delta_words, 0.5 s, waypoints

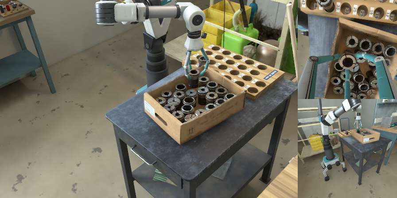R 149 848 1237, 0 100 0, 33 0 -95, 49, tips 0 -30 198, 28 16 199, -27 16 199. Base. Camera 1771, -5 62 78, 100 8 0

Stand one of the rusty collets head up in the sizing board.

R right 43 up 73 away 67 ccw 18 close 15t500517495i474484491m526485492 B500500500
